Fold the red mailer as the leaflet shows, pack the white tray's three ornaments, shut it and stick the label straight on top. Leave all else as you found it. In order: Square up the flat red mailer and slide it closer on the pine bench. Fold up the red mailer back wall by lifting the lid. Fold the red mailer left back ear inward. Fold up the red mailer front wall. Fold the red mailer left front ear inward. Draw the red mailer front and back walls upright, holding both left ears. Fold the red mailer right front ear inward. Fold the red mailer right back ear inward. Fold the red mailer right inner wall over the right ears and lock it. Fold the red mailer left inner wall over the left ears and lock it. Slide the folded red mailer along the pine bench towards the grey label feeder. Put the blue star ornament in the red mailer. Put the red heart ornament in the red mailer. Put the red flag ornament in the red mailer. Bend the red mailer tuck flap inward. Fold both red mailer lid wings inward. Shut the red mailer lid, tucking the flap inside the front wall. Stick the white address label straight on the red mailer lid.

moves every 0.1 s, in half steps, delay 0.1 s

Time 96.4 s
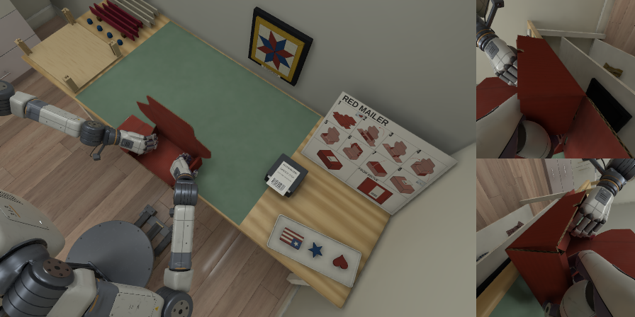C567 R468751344541577549419506559029t516528624i521573625m504571624r487569621l473571609e465726230 L425755374545568559420501560000t518454620i520442625m504444624r488446621l473443609e309703386

R508502501500500502500t500505499
R508500499501500504500t500505499i500495499m500498500
R508498499503500504500t500506499i500494499m500498500r500498500l500498500
R508496499503500504500t500506499i500493499
R508494499503500506500t500506499i500493499m500497500r500498500
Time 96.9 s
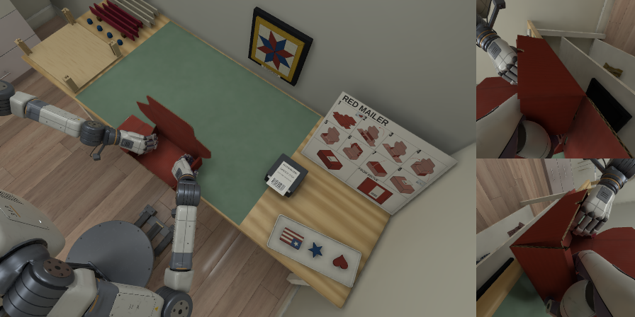C567 R469752343540578549419504559021t516533622i521570625m504568624r487567621l473569609e465726229 L425755374544568559420501560000t518454620i520442625m504444624r488446621l473443609e309703386

R508492499503500506500t500506499i500493499m500496500r500498500l500498500
R508494501503500504500t500507498i500492499r500498500l500498500
Rt500507498i500492499m500496499r500498500l500497500
Rt500507497i500492498m500496498
Rt501509497i499491498m500494498r500497500l500497500
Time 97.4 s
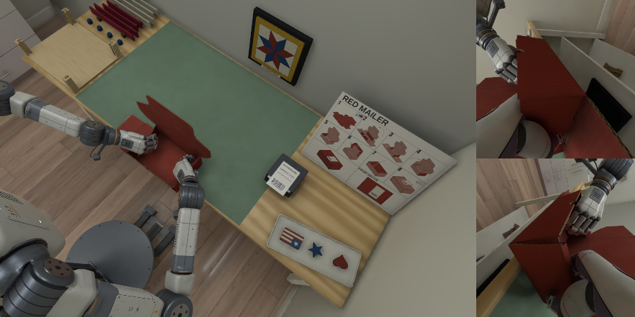C567 R470750343537578551419500559011t516539622i521565625m504565625r487564621l473565609e465725227 L425755374545567559420501560000t518454620i520442625m504444624r488446621l473443609e309703386

Rt501510497
Rt501510497m500495499
Rt501511496i500493498m500495499r500497499l500498500
R501502506503500492500t501513495i500492497m500494498l500498500 Lt500485493i500513495m500503498r500502499
R501504508507498475500t501514494i500491497r501496499l500498500 Lt500488495i500511496
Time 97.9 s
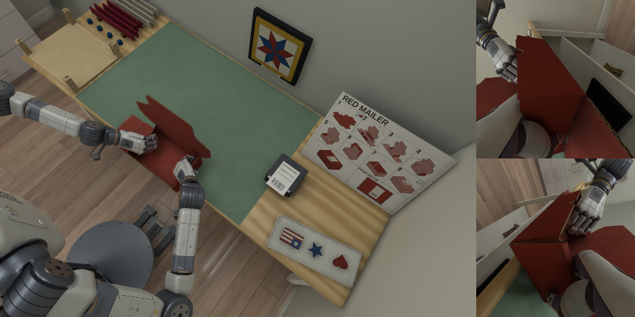C567 R470750343537578551419500559005t516541622i520561624m504561624r487562622l473562609e465725227 L425755374545567559420501560000t518454620i520442625m504444624r488446621l473443609e309704386

R501506510511498461500t501512496i500492498r501497499 Lt500494497i500505498m500501499r500501500
R501508510512498455500t500510497i500494499m500495499l500499500 Lt500499500i500500501m500500501r501500500
R503514508510498465500t500508497m500496499r500499500 L497530510t500502500i500498500m500498500r500498500l500498500
R505524507505498478500t498502499i500497499m500498500 Lt500503500i500495500m500496500r500496500l500495500
R507532505 Lt499512501i501487500m500489500r500488500l499487500
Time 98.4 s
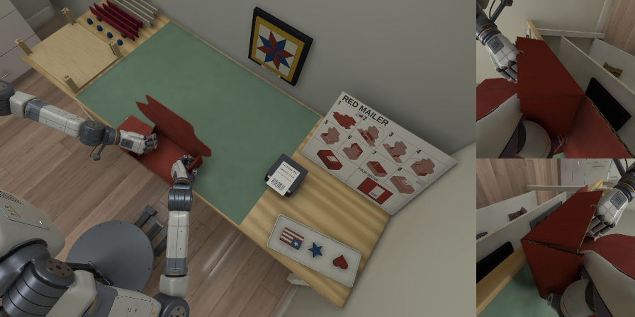C567 R470750344554561557420517558005t517540622i521561625m504560624r488559621l473560609e462727225 L425755374544568559419501559000t518457621i520442625m504443624r489446621l473443609e309703386

R508540503 Lt498521503i501481501m500486501r500484500l499487501
R508542501t500506498 Lt497525503i502479501m500488501l500489501
Rt502508497i500496499r500499500 Lt498522502i503478502r499491500l500492500
Rt502509497 Lt498516501i503480502
Rt502510497i500496499m500498499l500499500 Lt499509500i503483502
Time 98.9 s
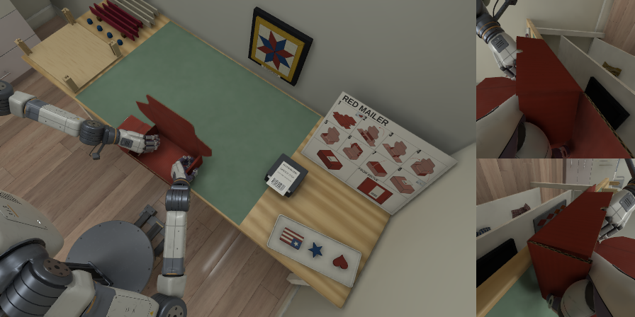C567 R470753344557560557421519558006t514538623i521560624m504559624r488559621l473560609e461728225 L424755375544568559419501559038t515482624i520430623m504428625r488429621l473427610e309703386

Rr500499500 Lt499504500i504484502m500499500r500499500
Lt501494500i502494502r500503500l500504500
R508532499504498499500 Lt501485499i501500501m500501500
R508528501t502506498i500497499m500499500 L502522500t501485499i501501501l500503500
R509514505504494499500t500501500i500499500m500499500 L500504498t500493500i501499501m500499500r500498500l500498500
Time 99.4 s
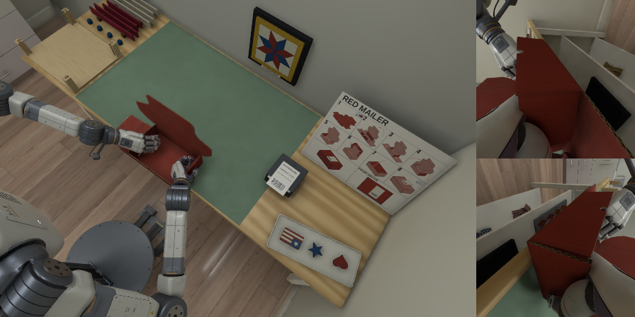C567 R470753344556560556421519559006t514539623i521560624m504559624r488557621l473559609e461728225 L425755375545567559419501559044t515485624i520427624m504427625r487429621l472427609e309704386

R509502509502492498500t500498500i500502500m500502500r500502500l500502500 L503490492t500503500i501496501m500496500r500494500l500494500
R509490509t500496500i500504500m500504500r500505500l500504500 L513482479506498499500t500507501i501495501m500495500r500493500l500492500e512504500
R507478507504494499500t500490500i500509500m500509500r500509500l500508500 L520474470
R502472500504496500500t501474501i500522501m500520501r500522500l499518501 L516470466502496498500t500504500r500497500
R500460498501498506500t501467501i500529501m500526501r500528501l499529499e510488503 L502456466t500502500
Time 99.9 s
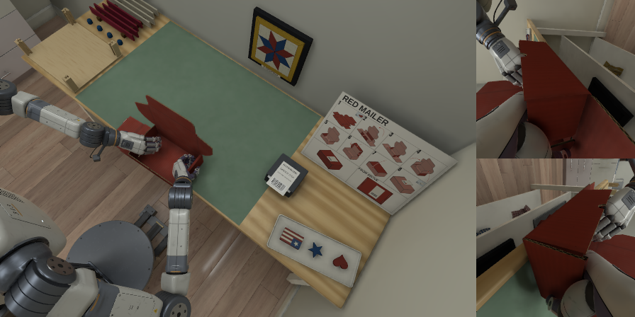C567 R471751346555560558420519556015t514534623i521565624m504563624r488562621l473563609e463727226 L426753372544567561419500559045t515484624i520423625m504423625r487423621l473421609e311704386

R499442496496502520500t501474501i500521500r500523501l500523499e517484512 L483430462
R498428498492504529500m500514500r500515500l501513498 L462414467498500500500t500497500i500501500r500504500l500504500
R496432498490504533500i500502500l501504499 L433424488492500497500t501487498i500506499m500503499
R488448502488502529500i500501500l500503499 L410448511488500497500t502475495i500512498m500506499
R476460511489500525500 L396470523486500498500t500498500i500501500m500500501
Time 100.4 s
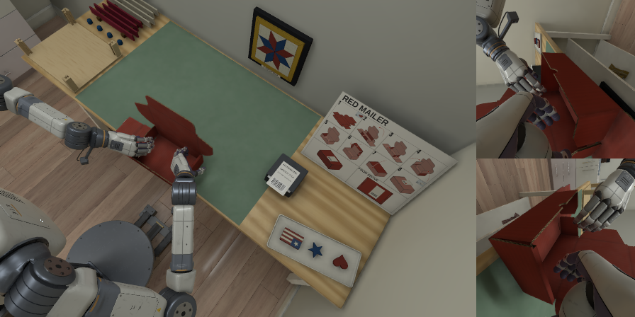C567 R471738345545570555418508557074t515502624i521592625m503591625r488592622l473591608e468722229 L421737364544567560418502557043t515482624i520424625m504423625r487425621l473423609e308698388

R459472525487502523500m501501500 L396486523486502500500t500493499i500505499m500503500
R443486537487508525500 L401502518487500504500t499512503i501496501m500500501
R436498542487512523500 L404520514491500507500
R441508539488512519500 L402536510493500509500
R456522531490508513500 L404548506493502509500
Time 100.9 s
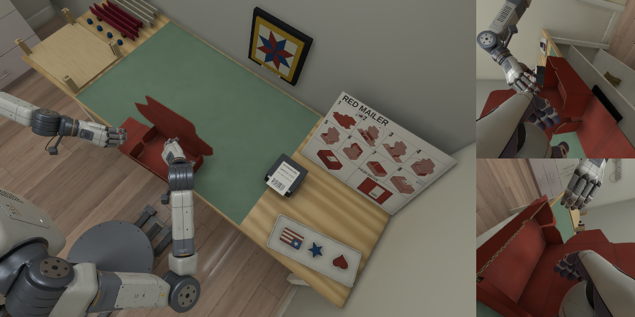C567 R460732350532583546420498560076t515501624i521592625m504592625r488593622l473594608e469723242 L397734369543573553418507557034t515477624i521428625m504427625r487426621l473424609e281687384

R471546521493504509500 L418554498493502507500
R482574512493502505500 L433564492494502503500
R493594505494500503500e469528490 L445576487494502499500
R498596502 L455576488
R500578500498500502500 L473550491496502500500
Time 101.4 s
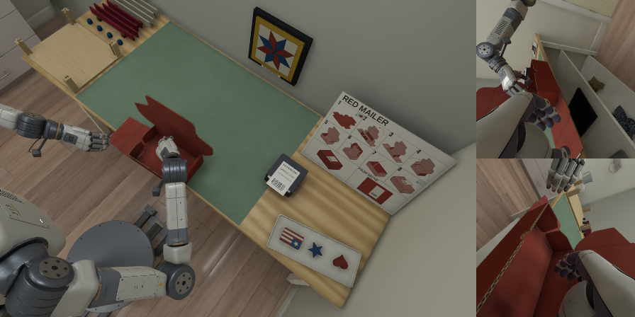C567 R453744355528588539422496563076t515501624i521592625m504592625r488593622l472594608e464728247 L379748368541577548419506558038t515480625i521427625m504427625r487426621l473424609e265682375

R498556498
R499542496
R499536494
R500532496
Rt504501501
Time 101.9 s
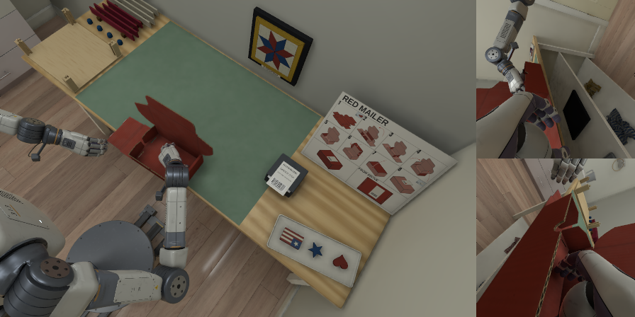C567 R453756355527588539423496563076t511501624i519592625m504592625r488593622l472594608e460731244 L375754366542578547419508559038t515480625i521427625m504427625r487426621l473424609e263683374

Rt506501501
Rt507501501i503501501
Rt508501501 L502504502
Rt509501501i504502501 L499534494506500501500
Rt510501500 L492572481510500501500
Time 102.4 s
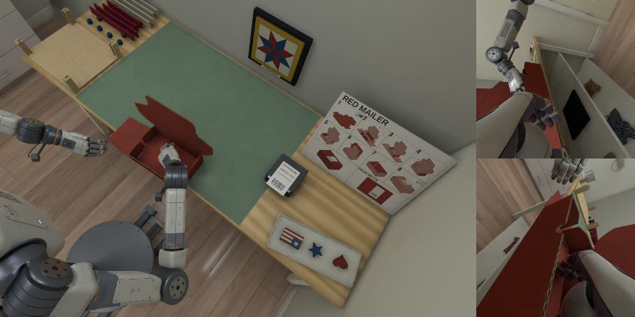C567 R452756354527587540423495563076t510501624i518591625m504592625r488593622l472594608e460731244 L375754366542578547419508559038t515480625i521427625m504427625r487426621l473424609e263684374

Rt511501500i505502500 L493602479512502501500
Rt507502501i504501500m500499500 L496606487508502501500
Rt505507501i502497500m500498500 L503594504
Rt504506501i502498500m500499500 L510578519502500500500
Rt504505501 L521552539500500500500
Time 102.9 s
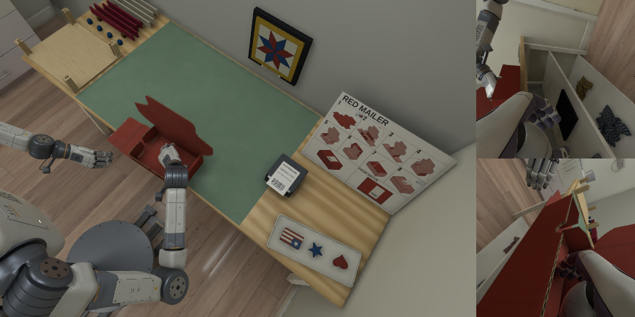C567 R453756355528587540423496563075t511501624i519592625m504591625r488593622l472594608e460731244 L374775364542575552420503560038t515480625i521427625m504427625r487426621l473424609e265698369

Rt504504501i503499501 L532530552498500498500
Rt505503501 L529512544
Rt505502501m500501500 L517506524
Ri503500500 L505502507
hold
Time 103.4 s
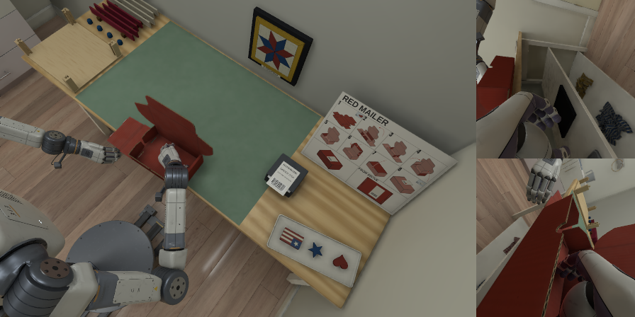C567 R453756354527588540423495563075t510501624i518591626m504591625r488593622l472594608e460731243 L378781371543574552420504560038t515480625i521427625m504427625r487426621l473424609e270702370

Rt505504501i503499500
hold
Rt505503501
Ri503500501
L502504500
hold
Rt505505500i503499500m500499500
Rt505508501i503497500
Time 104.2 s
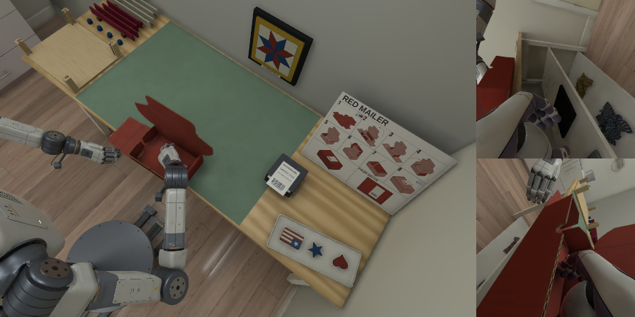C567 R453756354527588540423495563075t510501624i518591626m504592625r488593622l472594608e460731243 L378781371543574552420504560038t515480625i521427625m504427625r487426621l473424609e270702370

hold
Rt505505501i503498501 L507500509
Rt505504501i503498501 L517496524
Rt505503501i503499501m500501500 L522484533
L519462527498500498500
Rt505502501 L514440516496500498500
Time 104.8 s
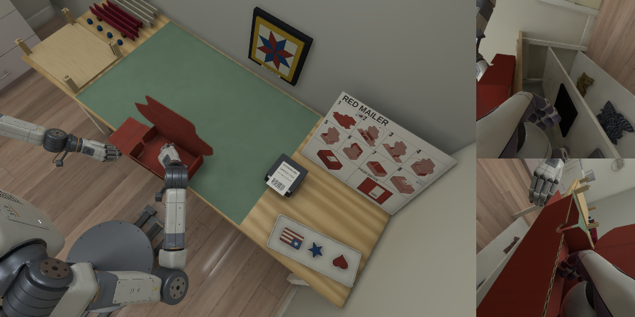C567 R453756354527588540423495563075t510501624i518592625m504591625r488593622l472594608e460731243 L380779374543574552420504560038t515480625i521427625m504427625r487426621l473424609e272701372

Ri503500500 L515420508497500496500
Rt505504501i503499500 L523406507497500496500
Rt505505501i503498500m500499500 L536396504493500491500e508440529
L550390500491498489500
Ri503499501 L564392492492496487500l499501500
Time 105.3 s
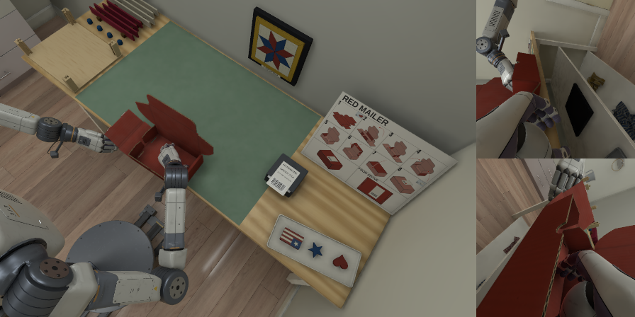C567 R452756354528588540423496563076t510501624i518591625m504592625r488593622l472594608e460731244 L384760376546573550420509560038t515480625i521427625m504427625r487426621l473424609e272690378

Rt505504501 L574396485494492487500
Rt505503501i503500501m500501500 L585402482494490487500
L589414483497490490500
Rt505504500i503499500 L583436484502494496500l501500500
Rt505506501i503498500m500499500 L580460486509496507500
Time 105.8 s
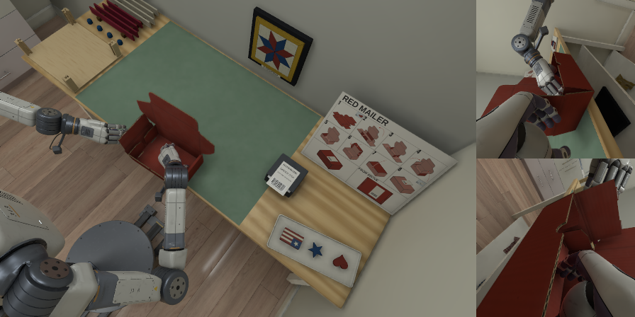C567 R453756354528588540423495563075t510501624i518591625m504592625r488593622l472594608e460731244 L401736372551571549419520554038t515480625i521427625m504427625r487426621l472425609e281687384

Rt505507501 L586484487514498518500m500499500
Rt505505501 L586504487515500524500
Rt505504501i503499501 L574524491513500522500
Rm500501500 L553540499510500517500
Rt505503501 L535562508507500509500i500495501e547522498
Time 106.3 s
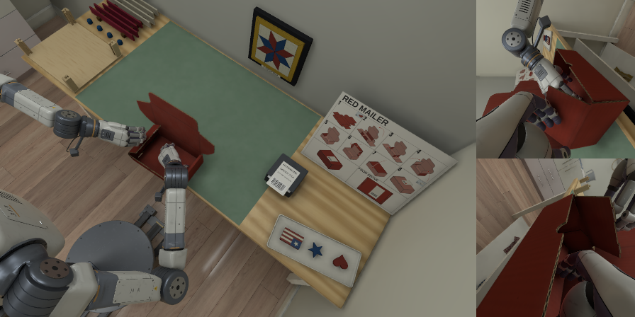C567 R453756354528588540423496563075t510501624i518592625m504591625r488593622l472594608e460731244 L419731368542571557416505554036t515480625i521431625m504426625r487426621l473425609e307687392

Rt505502501 L523564513506500503500i500494501
Ri503500500 L513548512i500494501
hold
Rt505505501i503499500 L503508506
hold
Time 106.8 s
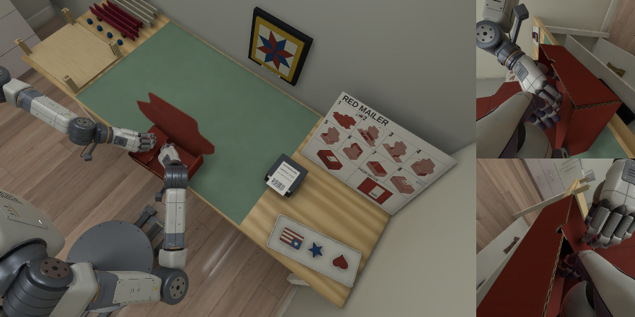C567 R452756354528588540423496563076t510501624i518591625m504592625r488593622l472594608e460731244 L424741369539570560416500555039t515480625i521425625m504426625r487426621l473425609e313692391

Rt505504501 L503508506t500497500i500502500m500503500r500503500l500503500
Rt505503501i503499501 L506524513495500505500t500494499m500501500
L509542521493500509500t501486497i500507499m500503499
Rt505502501 L509554525492500513500t501481495i500510498m500504498r500504500l500503500
Rt505504500 L509554523494500513500t501484496m500504499
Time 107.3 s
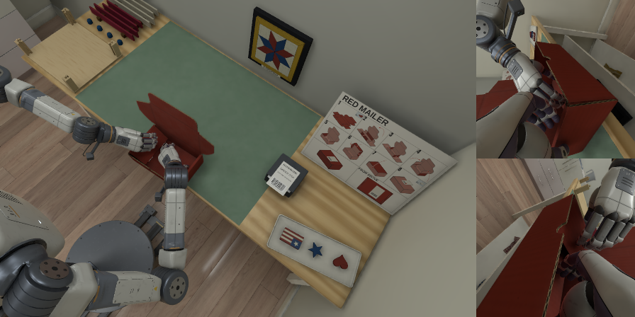C567 R452756354528587540423496563075t510501624i518591625m504592625r488593622l472594608e460731244 L424745371537572558416499555032t515475624i520427625m504429625r487429621l473427609e314692391

Rt505507501i503498501m500499500 L508546519496500514500r500503500l500503500
Rt505509501i503497501 L508538515497500512500t503487497m500502500r500502500l500503500
Rt505507501i503498500 L505526511497500508500t503485496i500505499m500503499
Rt505505501 L503516508t503483495i500507499m500503499r500502500
Ri503498500 L499512508t503482495i500508499m500503500l499501500
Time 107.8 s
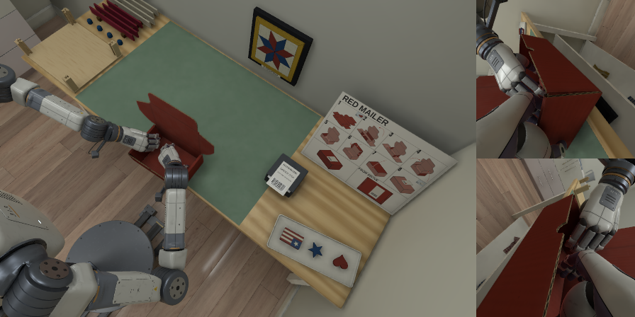C567 R453756354528587540423495563075t510501624i518592625m504591625r488593622l472594608e460731243 L425752374531576557417493555022t514470623i520432624m504434624r487433621l473432609e318691391

Rt505504501i503499501 L499510510496500500500t504481494i500510498m500503500r500502500l499501500
Rt505503501m500501500 L499508510496500498500t504481494i500512497l500502500
R504528500 L497506512495500495500t504480494i500514497m500505499r500502500l500502500
Rt505502500 L495502511495498495500t504479493i500515496m500506498l500502500
Rt505503501i503499500 L495498511495498495500
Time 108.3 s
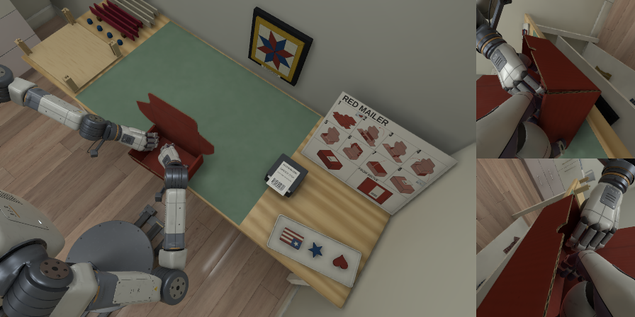C567 R453756354528587540423495563075t510501624i518592625m504591625r488593622l472594608e460731243 L424752374533577555417497555019t514467623i520431625m504434625r488436621l473434609e316691391

Rt505504501i503498500 L497496512497498496500t504478492i500519495m501509497r500502500l500502500
Rt505503501i503499500
Lt504478491i500521494m501511496
Rt505502501 Lt504476490i499522493m500513495r500505499l500502500
Ri503499501 L499500508
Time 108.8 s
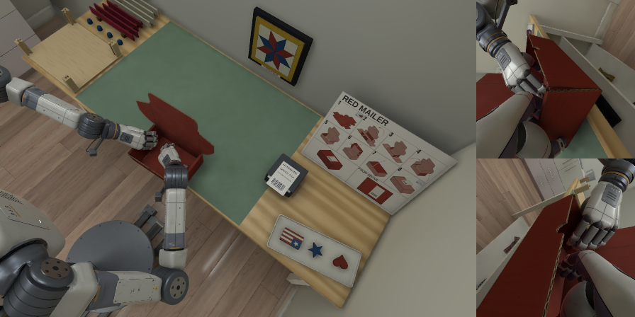C567 R453756354528588540423496564075t510501624i518592625m504592625r488593622l472594608e460731244 L423751374535577553416500555017t515465623i521431625m505434625r487437622l473436609e313691391

Rt505501501 L499500508500500498500t504474488i499523492
L497498510497500494500
Rt505503500 L497496512493500489500
Rt505506501i503498501m500499500 L495494511492498487500i499522493r501504499
Rt505507501i503497501 L497492512492498487500
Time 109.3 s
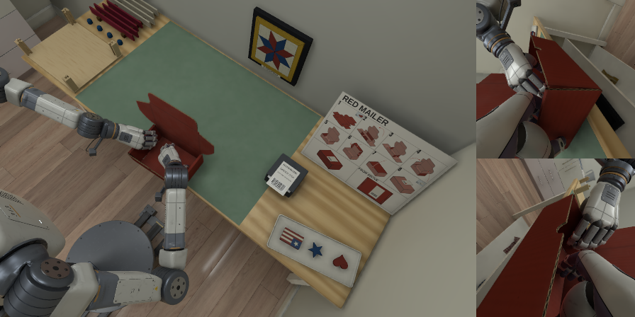C567 R453756354527588540423495563075t510501624i518592625m504592625r488593622l472594608e460731244 L423751374539577551417505555016t516464623i521432625m504435625r487438622l473437609e311692391

Rt505505501i503498500 L497492512492498485500t503475489m500512495r501506498
Rt505504501 L497492512492500487500
Rt505503501 Lt503474489i499521493m501513495l500501500
Ri503498501m500501500
Rt505502501i503499501
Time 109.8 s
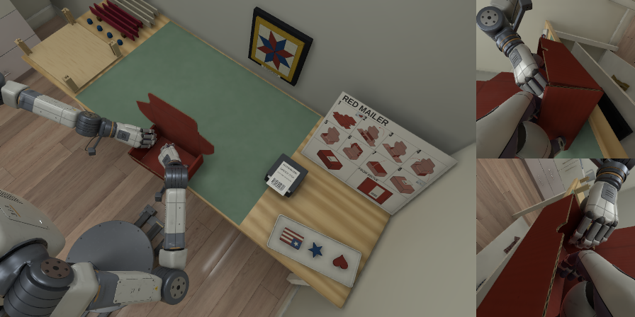C567 R453756354528588539423496564075t510502624i518592625m504591625r488593622l472594608e460731244 L423751375545577546418514555014t516464623i522434625m505436625r488437622l473438609e307695389

hold
hold
Rt505504500i503498500 L501502504500500500500
Lm500514494r500507497
hold
hold
L501502504500500500500
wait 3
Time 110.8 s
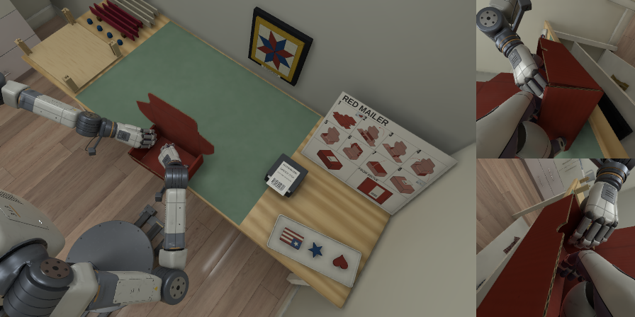C567 R453756354528588540423496563076t510501623i518592625m504592625r488593622l472594608e460731243 L423751374544577547418514556014t516465623i522435625m505437625r487438621l473438609e307694389

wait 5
Rt505503501i503498501 Lt502482493i498513496m500509496r501503499
Rt505502501i503499501 Lt500496499i500503499m500502499r500501500
L503504504500500500500t500502500i500498500m500499500r500498500l500498500
Lt500503500i501496500m500496500r500496500l500496500
Rt505502501 Lt500504500i500496500m500496500r500495500l500495500
Ll500496500
Rt505501501 L502502502t500505500i500499500m500499500r500497500l500495500
Li500501500l500496500
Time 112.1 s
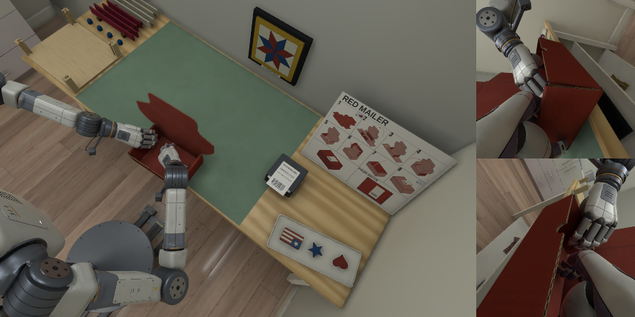C567 R453756354527588540423495563076t510501624i518592625m504592625r488593622l472594608e460731243 L423751375545576547418514556023t516469624i522430626m504432625r487433622l473433609e307695389

L502504500496498503500t500504501i499502500
Ri503500500 L504506499490498517500
L505510495482498530500
L505512491479500540500
L504518486475500541500
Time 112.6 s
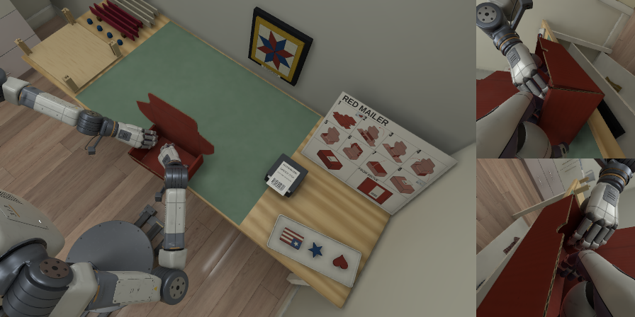C567 R452756354527588540423495563076t510501624i518591625m504592625r488593622l472594608e460731243 L423751374537582543417510554028t515474624i521431626m504432625r487431622l473430609e311690391

L502516486473502539500
L499512490476502531500t500494500m500504501r500505500l500505500
L499504496484502518500
L498502500491500507500m500505500r500505500l500505500
L498500504494500499500t500497499i500504499m500502499r500504500l500504500
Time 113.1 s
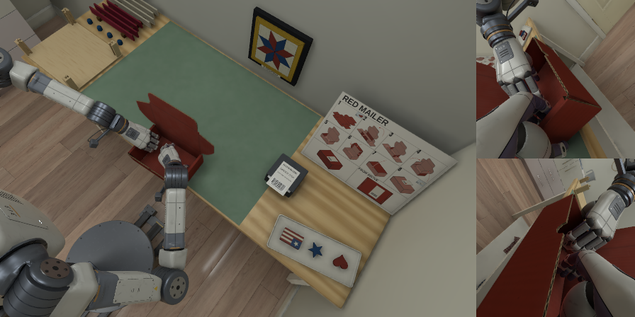C567 R453756354528588540423496563076t510501624i518592625m504592625r488593622l472594608e460731244 L422754370514595527417497555024t515471625i521431626m504433626r487435622l473433609e325675394

L495500505496500498500t502484495i500511497m500505497
L493498507497500496500t503472489i500517495m500509496r500505498
L493496507497498494500t504468486i499520494m500512495r501507497
L493494509495498493500i499520493r501508497
L493492507i499521493m500514495l500501500
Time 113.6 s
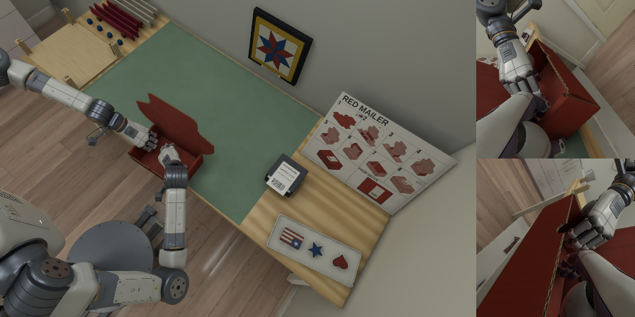C567 R453756354528588540423496563076t510501624i518592625m504592625r488593622l472594608e460731244 L421754370516596524417500555017t515465623i521433625m504433626r487436622l473437609e322675395

L495492507497500496500i499521493l500502500
Lm501513495r501508497
hold
Lm501509497r500506498l500502500
hold
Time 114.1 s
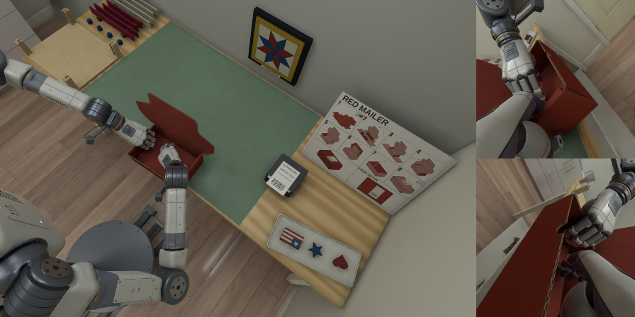C567 R452756354527588540423495563076t509501624i518592625m504592625r488593622l472594608e460731243 L420754371518596522417503555004t516459622i520440624m504440624r488440621l473439609e320675395

Lt503477489m500509496l500502500
Li500514495m500509496
L503490504513500496500t502482493i501511497m500508497
L507490507527500493500t502487495i501509497m500507497r501504499
L509488507540502489500t501490497i500507498m500506498
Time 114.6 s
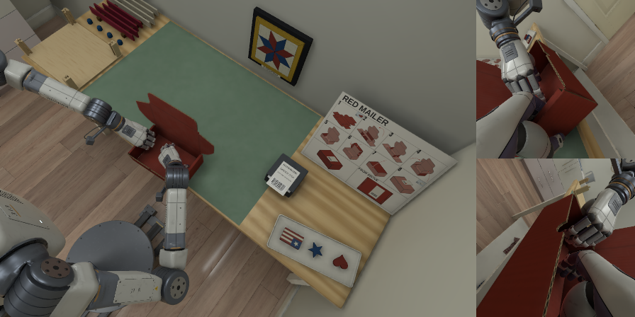C567 R453756355527588540422495563076t509501624i518592625m504592625r488593622l472594608e460731243 L420754371519595526417502556004t516460622i521440625m504440625r487440621l473440609e320675395

L511488509544502487500t500492497i499506498m500505498
L511488511546502486500t499493497i499505498m501504498r500503499l500501500
L512492514546502486500t498492498i500506499
L512496514546502486500t497493498i500505499
L510498515546502488500t496493498m500504499
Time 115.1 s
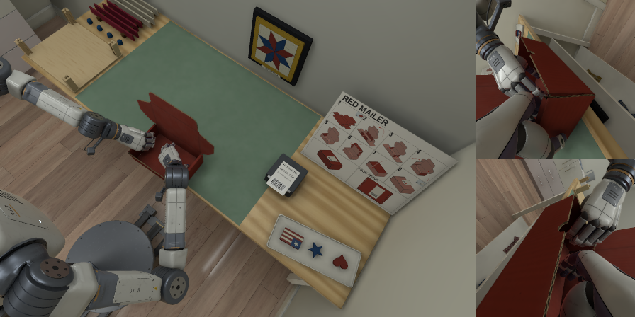C567 R453756355528587540423495563076t509501624i517593625m504592625r488593622l472594608e460731244 L422752374528578556418490556005t518461623i521441625m505441624r488442621l473441609e318684393

L508502515540502489500r500501500l500501500
L506506515533502492500
L504514515523502495500m500503499r500499501
L504524515512500498500t497494498
L502532514
